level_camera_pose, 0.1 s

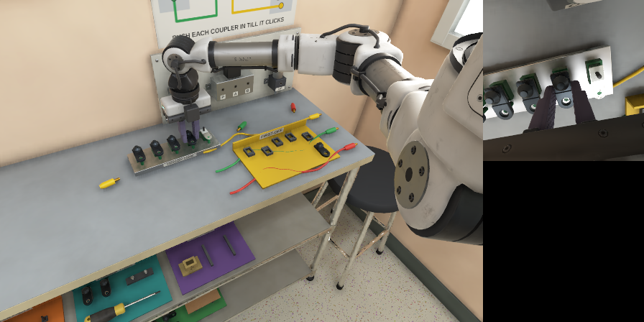R -121 514 624, 0 100 1, 87 0 49, 23. Base. Camera 561, 2 69 72, 100 -3 0
R470629406500600501587500549023 B500500500

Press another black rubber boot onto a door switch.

R470629406500600501587500549038
